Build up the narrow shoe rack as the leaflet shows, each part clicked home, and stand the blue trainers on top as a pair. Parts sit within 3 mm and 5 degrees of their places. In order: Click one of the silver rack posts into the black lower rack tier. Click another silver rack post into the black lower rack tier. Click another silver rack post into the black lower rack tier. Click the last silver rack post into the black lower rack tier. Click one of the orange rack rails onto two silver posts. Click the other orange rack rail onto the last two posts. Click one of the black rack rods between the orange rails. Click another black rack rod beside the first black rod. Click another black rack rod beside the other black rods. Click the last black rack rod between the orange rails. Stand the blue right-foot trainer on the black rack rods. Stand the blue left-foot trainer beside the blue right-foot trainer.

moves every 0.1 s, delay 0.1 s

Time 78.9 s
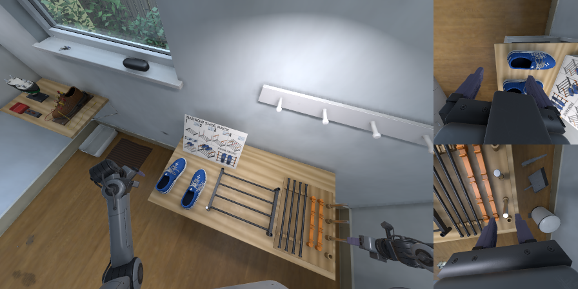C563 R665704221500600500594500466040e653561204 L401682284500600500552500585094e430650202

hold
R500519501e501513522
R500538501e501531541
R498547501
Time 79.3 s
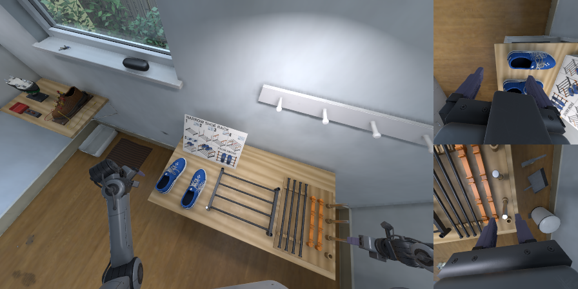C563 R666709221500600500594500466040e653567213 L401682284500600500552500585094e430650202

R499546500
R499540499e492541520
R499532499e492533510
R500518498e495519505
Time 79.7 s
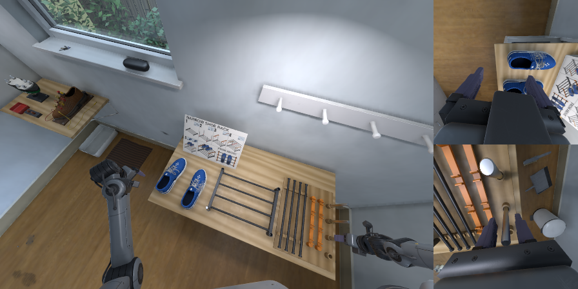C563 R665730221499600500594500466040e649586224 L401682284500600500552500585094e430650202

Re498504504
hold
hold
R500500499
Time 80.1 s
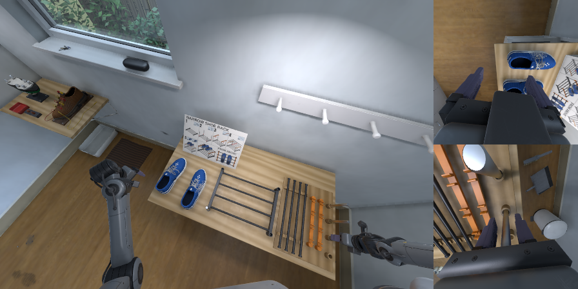C563 R665731221500600500594500466040e649587225 L401682284500600500552500585094e430650202

R500500500501500500460
R500500500
hold
hold
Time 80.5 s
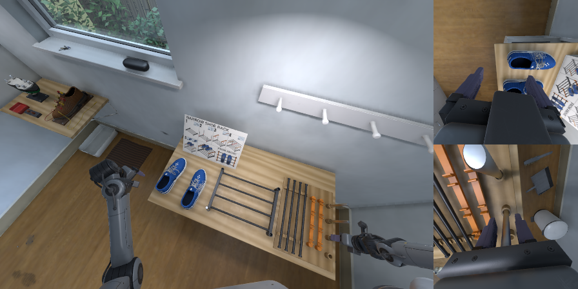C563 R665731221500600501594501466030e649587225 L401682284500600500552500585094e430650202

hold
hold
R500490500
R500472500
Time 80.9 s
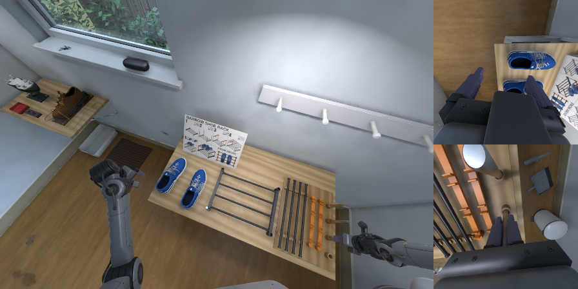C563 R665729221500600501594500466013e650585224 L401682284500600500552500585094e430650202

R497459502
R489454507
R477462515
R465476524
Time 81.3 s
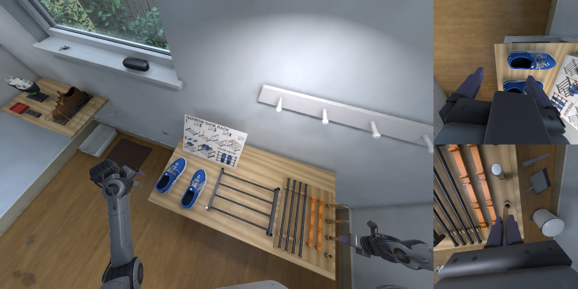C563 R662713223500600501594500466013e653566214 L401682284500600500552500585094e430650202

R456489529499500500500
R453497530
R454500531
R454501531
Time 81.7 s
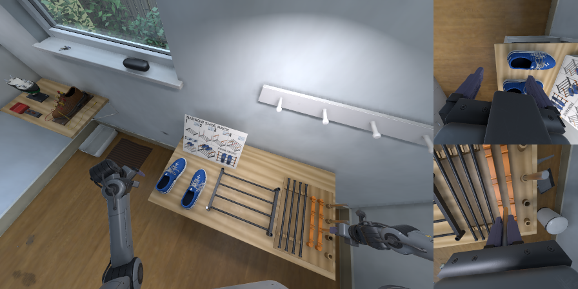C563 R643708236500600500594500466013e653567216 L401682284500600500552500585094e430650202

R454501531
R454501530
R454501530
R454501531
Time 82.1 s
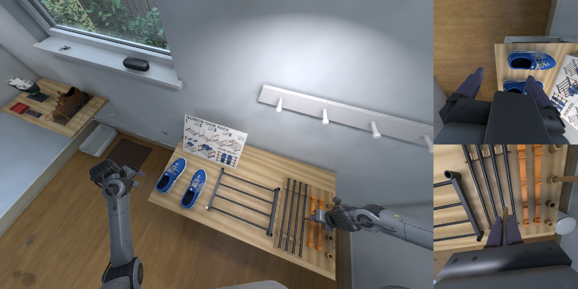C563 R622708249500600500594500466013e651575224 L401682284500600500552500585094e430650202

R454500531
R455500530
R454501530e484523535
R454501531
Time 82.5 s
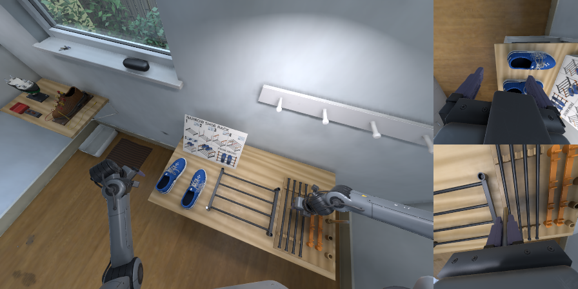C563 R599709264500600500594500466013e646586237 L401682284500600500552500585094e430650202

R455500531
R454500529
R454501530
R454501531
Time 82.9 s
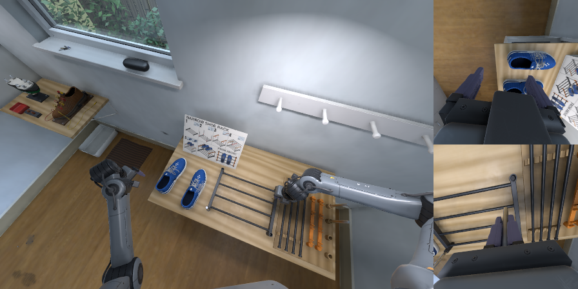C563 R581709276500600500594500466013e634596253 L401682284500600500552500585094e430650202

R454500531
R455500530
R454500530
R454501530e458510530
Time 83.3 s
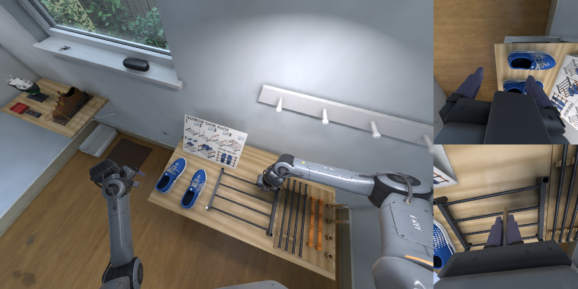C563 R561709290500600500594500466013e618603267 L401682284500600500552500585094e430650202

R454500531
R455500530
R454500529
R454500530
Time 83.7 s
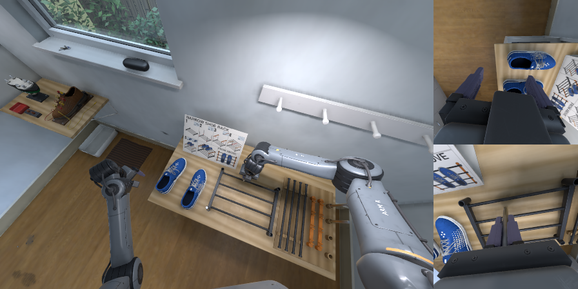C563 R538709304500600500594500466013e597607278 L401682284500600500552500585094e430650202

R455500530
R456500530
R461500526
R469500521
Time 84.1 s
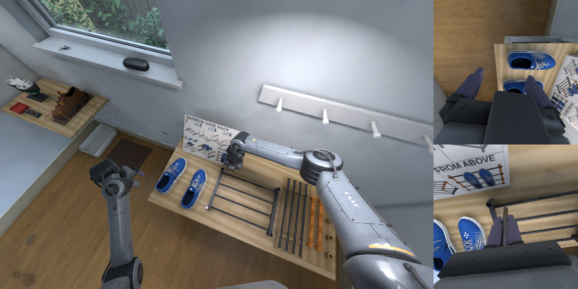C563 R518709317500600500594500466013e574607283 L401682284500600500552500585094e430650202

R481500513
R492500506
hold
hold
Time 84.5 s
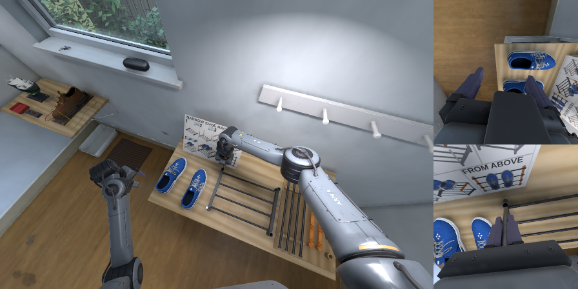C563 R513709321500600500594500466013e567607284 L401682284500600500552500585094e430650202

hold
R500511499501500500500
R500521499
R499522498
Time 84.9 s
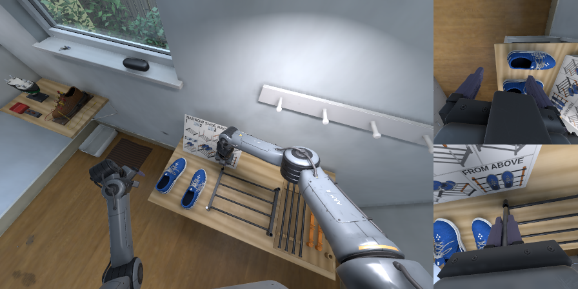C563 R513713321500600501594500466013e565609282 L401682284500600500552500585094e430650202

R499517500
R500514501
R501514500
R500516500
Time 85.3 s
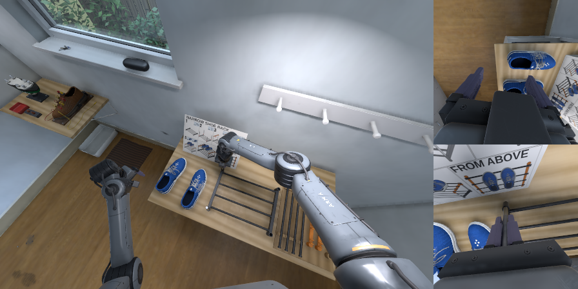C563 R513721320500600501594500466013e561612280 L401682284500600500552500585094e430650202

R500517500
R500513500
R501512500
R501512500
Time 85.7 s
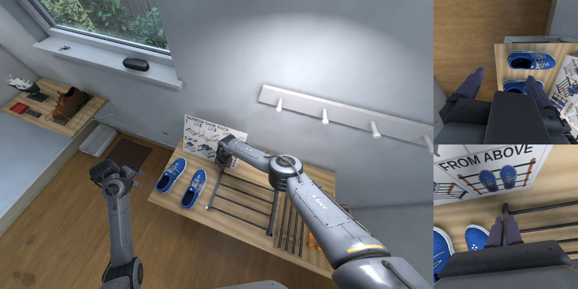C563 R513724320500600500594500466013e557613279 L401682284500600500552500585094e430650202

R501511499
R501505499
R501498499
R501497500
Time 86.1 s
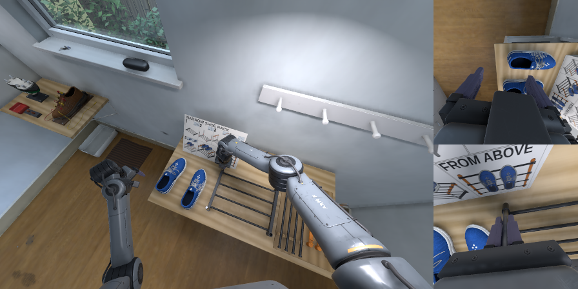C563 R513724320500600501594500466013e559613279 L401682284500600500552500585094e430650202

hold
hold
hold
R500498500500500500527
hold
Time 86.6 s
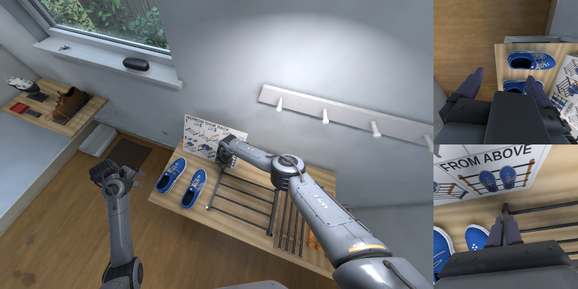C563 R513724320500600501594500466013e560613279 L401682284500600500552500585094e430650202

hold
hold
hold
hold
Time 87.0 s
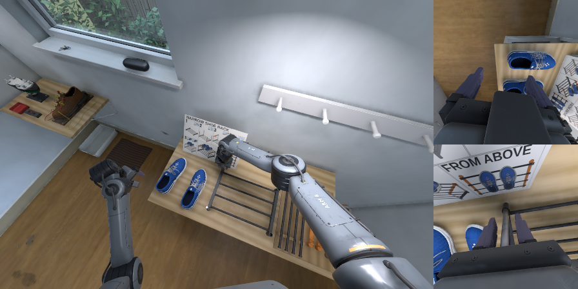C563 R513723320500600501594500466040e560613279 L401682284500600500552500585094e430650202

R499491500
R499473500
R503457500
R506450498
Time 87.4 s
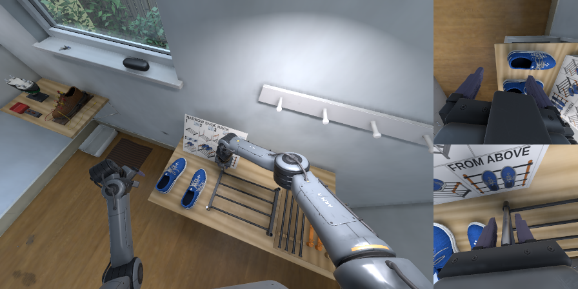C563 R513712320500600502594501466040e567609283 L401682284500600500552500585094e430650202

R516456491e535479509
R531470483e546485502
R544484478
R549494475
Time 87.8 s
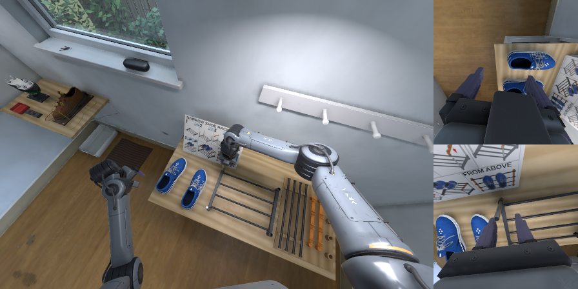C563 R523699315500600502594501466040e587602283 L401682284500600500552500585094e430650202

R549499475
R550501475
R549501476
R549501476499500500500
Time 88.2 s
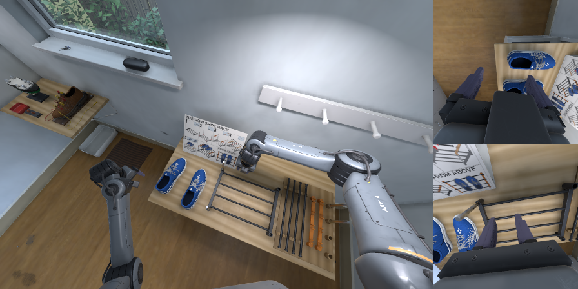C563 R545698305500600502594500466040e609600275 L401682284500600500552500585094e430650202

R549501475
R549500475
R549501476
R549501476
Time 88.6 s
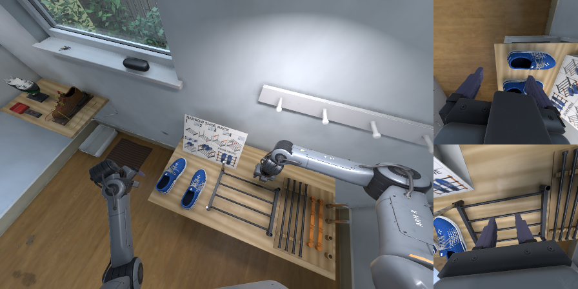C563 R567698294500600501594500466040e628596261 L401682284500600500552500585094e430650202

R549501475
R550502475
R549502476
R549502476
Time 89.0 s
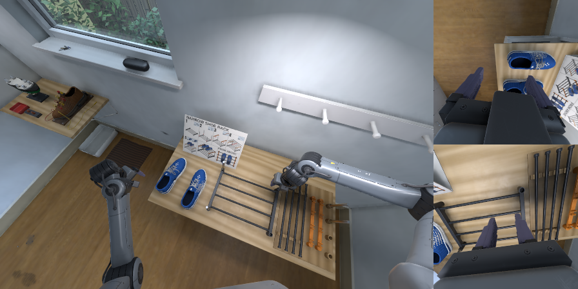C563 R589699283500600501594500466040e642588245 L401682284500600500552500585094e430650202

R549502476
R549502475
R549502476
R549503476
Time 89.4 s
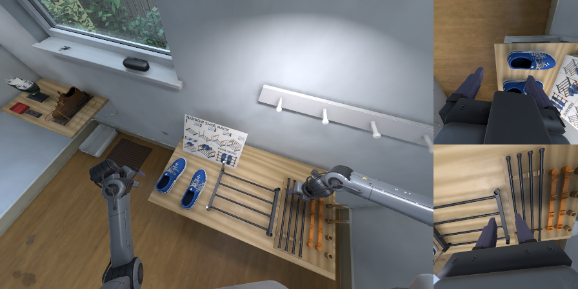C563 R611699272500600501594500466040e649578230 L401682284500600500552500585094e430650202

R549503475
R549503475
R550503476
R549503476
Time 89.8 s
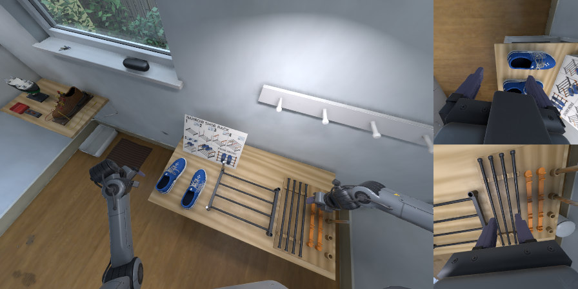C563 R633701261500600501594500466040e652570220 L401682284500600500552500585094e430650202

R549503476
R549504476
R548504476e501496490 Le499500500
R548503476
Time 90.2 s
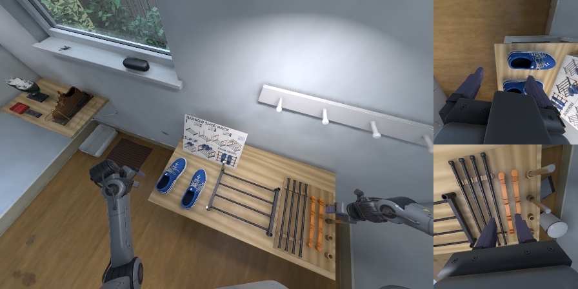C563 R657703249500600501594500466040e653566215 L401682284500600500552500585094e430650202

R542502480
R534502482
R521502489
R509501495
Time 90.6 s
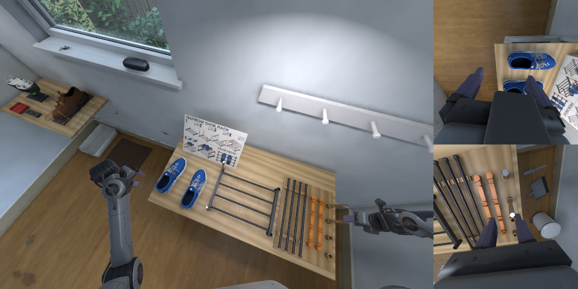C563 R672703242500600501594500466040e653565215 L401682284500600500552500585094e430650202

hold
R499500501
hold
hold
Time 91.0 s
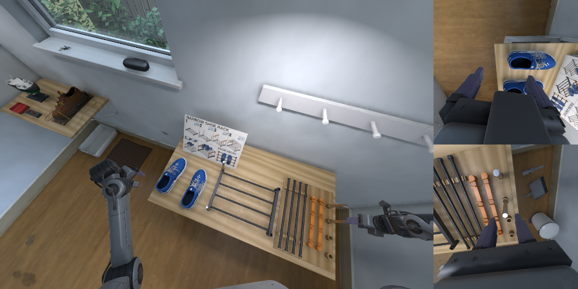C563 R673703242500600501594500466040e653565215 L401682284500600500552500585094e430650202

R500519501499501500500
R500539501
R498547500
R500546499
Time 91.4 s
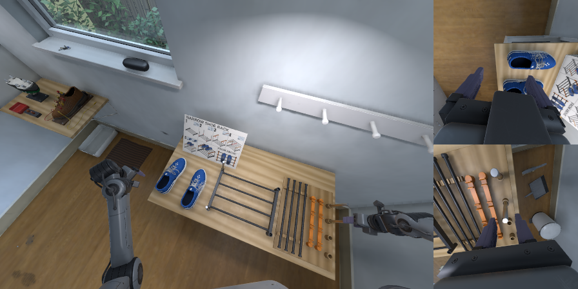C563 R673717242500600500594500465040e651577223 L401682284500600500552500585094e430650202

R500540500
R499532501
R500517500
R501505499
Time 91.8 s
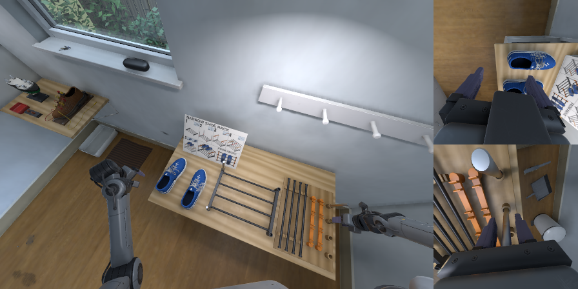C563 R672731242500600500594500465040e647590229 L401682284500600500552500585094e430650202

R501500500
hold
hold
hold
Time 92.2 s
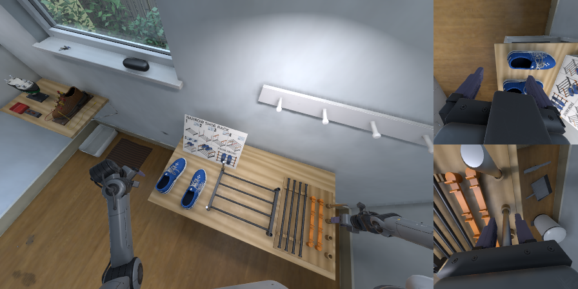C563 R673731242500600500594500465040e647590229 L401682284500600500552500585094e430650202

R500500500500500500460
hold
hold
hold
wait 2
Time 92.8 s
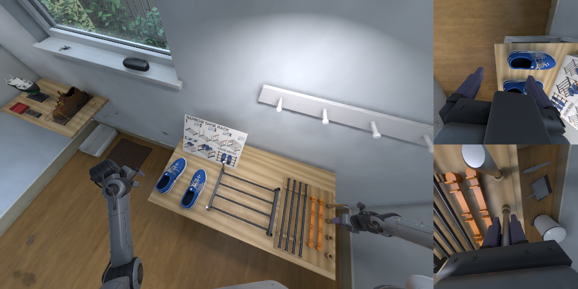C563 R673731242500600500594500465013e647590228 L401682284500600500552500585094e430650202

hold
hold
R500490500
R500473500
R497459499
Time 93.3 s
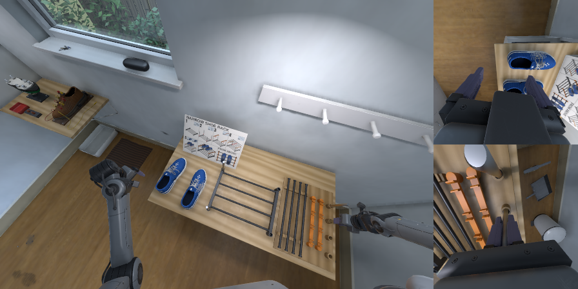C563 R672728242501600500594499465013e649584226 L401682284500600500552500585094e430650202

R488454497
R474461495
R459476493
R449490492
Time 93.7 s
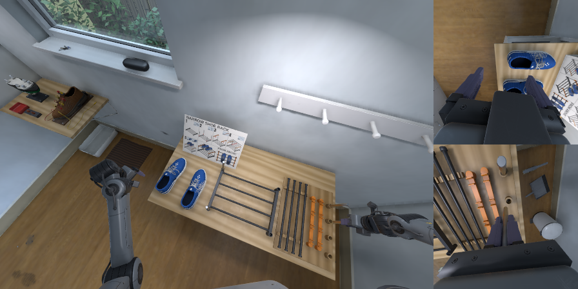C563 R665710241501600500594499465013e653568217 L401682284500600500552500585094e430650202

R446498491
R446500490
R446501490
R446502490
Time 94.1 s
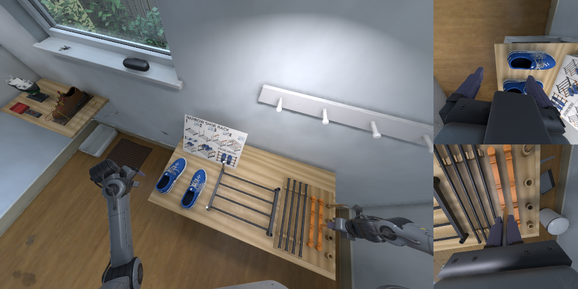C563 R638708236500600500594500465013e653567216 L401682284500600500552500585094e430650202

R446501491
R446501491
R447501490
R446501490
